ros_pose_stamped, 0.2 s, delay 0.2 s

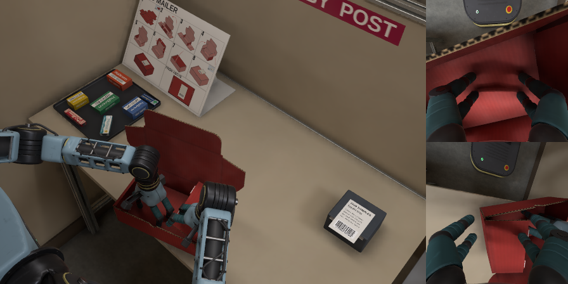R 435 -149 902, -6 32 -95, -20 92 32, 90, tips 18 -45 131, 19 62 128, -19 46 132, -19 -45 131. L 444 18 816, 0 -1 -100, 6 100 -1, 68, tips 18 42 130, 19 -42 131, -19 -41 131, -19 44 130. Base. Camera 44 -576 1919, 48 44 -76, 67 -74 0
right_pose: {position: {x: 0.4353, y: -0.1491, z: 0.9018}, orientation: {x: 0.104, y: -0.981, z: -0.164, w: 0.014}}
right_gripper: {position: 0.0903}
right_thumb: {thumb_x: 0.0182, thumb_y: -0.0447, thumb_z: 0.1308}
right_index: {index_x: 0.0186, index_y: 0.0619, index_z: 0.1281}
right_middle: {middle_x: -0.0186, middle_y: 0.0458, middle_z: 0.1316}
right_ring: {ring_x: -0.0186, ring_y: -0.0446, ring_z: 0.1310}
left_pose: {position: {x: 0.4439, y: 0.0181, z: 0.8165}, orientation: {x: 0.031, y: 1.000, z: -0.003, w: 0.002}}
left_gripper: {position: 0.0681}
left_thumb: {thumb_x: 0.0183, thumb_y: 0.0425, thumb_z: 0.1303}
left_index: {index_x: 0.0186, index_y: -0.0418, index_z: 0.1309}
left_middle: {middle_x: -0.0186, middle_y: -0.0407, middle_z: 0.1310}
left_ring: {ring_x: -0.0186, ring_y: 0.0435, ring_z: 0.1304}
base: {forward: 0.0000, left: 0.0000, turn_left: 0.000}

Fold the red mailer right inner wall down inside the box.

right_pose: {position: {x: 0.4615, y: -0.1392, z: 0.8945}, orientation: {x: 0.138, y: -0.976, z: -0.161, w: 0.039}}
right_gripper: {position: 0.0734}
right_thumb: {thumb_x: 0.0182, thumb_y: -0.0444, thumb_z: 0.1309}
right_index: {index_x: 0.0186, index_y: 0.0453, index_z: 0.1313}
right_middle: {middle_x: -0.0186, middle_y: 0.0443, middle_z: 0.1324}
right_ring: {ring_x: -0.0186, ring_y: -0.0445, ring_z: 0.1310}
left_pose: {position: {x: 0.4418, y: 0.0198, z: 0.8062}, orientation: {x: 0.032, y: 1.000, z: -0.001, w: -0.002}}
left_gripper: {position: 0.0678}
left_thumb: {thumb_x: 0.0186, thumb_y: 0.0423, thumb_z: 0.1307}
left_index: {index_x: 0.0186, index_y: -0.0421, index_z: 0.1306}
left_middle: {middle_x: -0.0186, middle_y: -0.0413, middle_z: 0.1308}
left_ring: {ring_x: -0.0186, ring_y: 0.0418, ring_z: 0.1308}
base: {forward: -0.0001, left: 0.0000, turn_left: -0.001}
